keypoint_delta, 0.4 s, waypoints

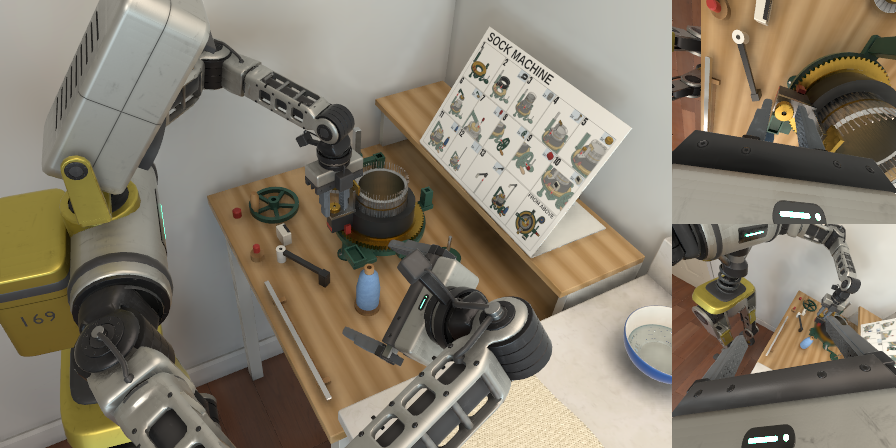R 49 592 497, -55 48 68, 48 -49 73, 110. L -5 899 986, 0 100 0, 83 0 56, 34. Base. Camera 1061, 0 69 72, 100 0 0

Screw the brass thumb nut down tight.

R500500500 L500500500476499484525500516 B500500500
